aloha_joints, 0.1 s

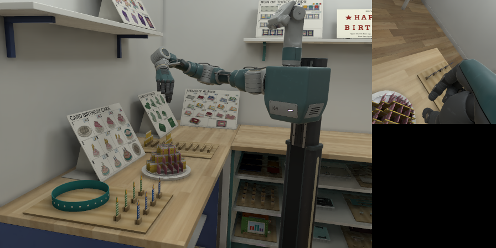R joints 80 94 -64 101 130 -83 -58, 398 -370 320, 4 9 -100, 36 93 10, 5, tips 15 33 124, 16 61 125, 6 44 74, -10 40 66, -21 39 60. Torso joints 687. Base. Camera 1180 802 504, -59 -78 -20, -80 60 2
[1.400, 1.637, -1.113, 1.759, 2.269, -1.453, -1.013, 0.05, 0.015, 0.033, 0.124, 0.016, 0.061, 0.125, 0.006, 0.044, 0.074, -0.010, 0.040, 0.066, -0.021, 0.039, 0.060, 0.687, 0.000, 0.000, 0.000]

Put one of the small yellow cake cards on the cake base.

[1.389, 1.668, -1.123, 1.759, 2.280, -1.430, -1.010, 0.12, 0.015, 0.028, 0.124, 0.015, 0.065, 0.125, 0.006, 0.044, 0.074, -0.010, 0.040, 0.066, -0.021, 0.039, 0.060, 0.687, 0.000, 0.000, 0.000]
